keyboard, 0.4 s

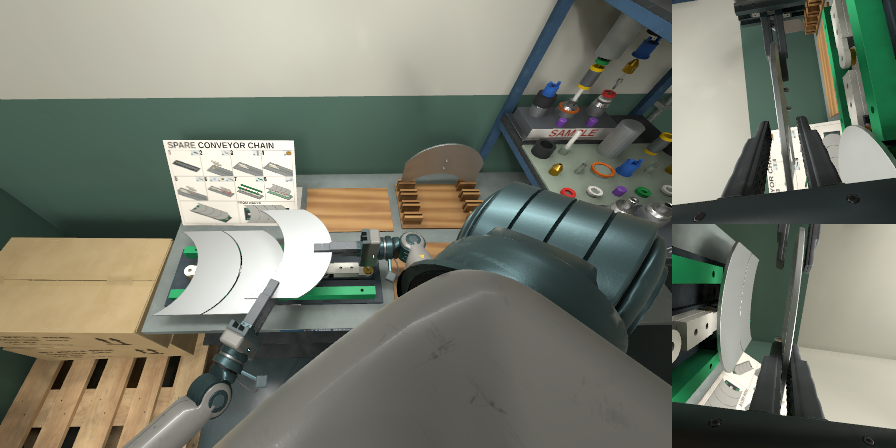R -49 688 404, -100 1 -2, -1 -100 1, 6. L -156 689 291, 41 0 91, 1 100 -1, 30. Base. Head -43 54. Camera 852, 0 81 58, 100 0 0

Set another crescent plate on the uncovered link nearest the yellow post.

R> x6 L> x30
